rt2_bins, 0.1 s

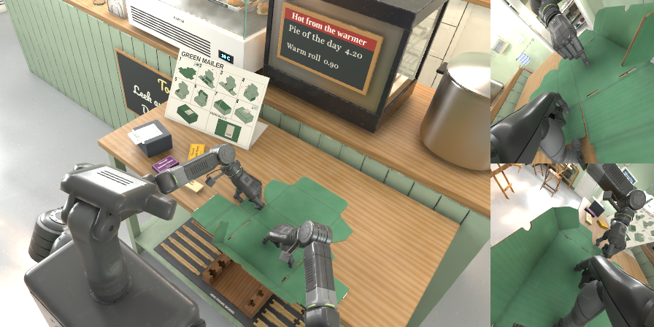R 512 -43 813, 1 1 -100, 14 99 1, 72, tips 15 -14 122, 15 102 125, 7 44 75, -10 40 66, -22 39 60. L 613 148 802, 9 -5 -99, -12 99 -6, 31, tips 15 -14 108, 16 -77 107, 7 -44 75, -10 -40 66, -21 -39 59. Base. Camera -140 -371 1896, 58 42 -70, 62 -78 5

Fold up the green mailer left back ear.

0 128 128 128 128 128 128 104 128 128 128 128 128 128 128 128 128 128 128 128 128 128 128 128 126 135 128 128 128 179 128 127 128 128 128 128 128 128 128 128 128 128 128 128 128 128 128 128
